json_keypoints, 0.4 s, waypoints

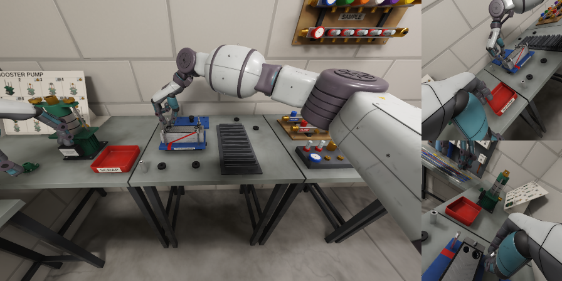R 820 174 923, -1 2 -100, 4 100 2, 4, tips 21 39 153, 25 72 155, 9 56 79. L 532 402 999, 1 0 -100, -96 29 -1, 83, tips 21 -6 153, 30 -110 154, 5 -110 155. Base. Head -1 37. Camera 268 -2 1229, 79 -2 -61, -2 -100 0
{"right": {"points": [821.4, 171.1, 1042.8, 819.8, 161.5, 922.6, 820.6, 186.0, 923.1], "thumb": [21.3, 39.4, 153.2], "index": [24.6, 72.4, 155.2], "middle": [9.0, 56.1, 78.9]}, "left": {"points": [531.3, 402.0, 1119.1, 482.8, 417.0, 998.6, 581.9, 387.0, 999.5], "thumb": [21.4, -5.9, 153.0], "index": [29.6, -109.9, 154.4], "middle": [5.2, -109.7, 154.7]}, "base": [0.0, 0.0, 0.000], "head": [-0.025, 0.654]}

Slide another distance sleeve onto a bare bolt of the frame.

{"right": {"points": [821.4, 171.0, 1027.1, 820.0, 163.8, 906.9, 820.7, 183.8, 907.4], "thumb": [22.1, 49.2, 150.5], "index": [26.0, 62.5, 152.1], "middle": [9.0, 56.2, 79.0]}, "left": {"points": [531.0, 402.3, 1118.8, 482.3, 417.4, 998.4, 581.8, 387.2, 999.3], "thumb": [21.6, -5.6, 153.0], "index": [29.6, -110.1, 154.4], "middle": [5.3, -109.9, 154.7]}, "base": [0.0, 0.1, 0.000], "head": [-0.026, 0.654]}
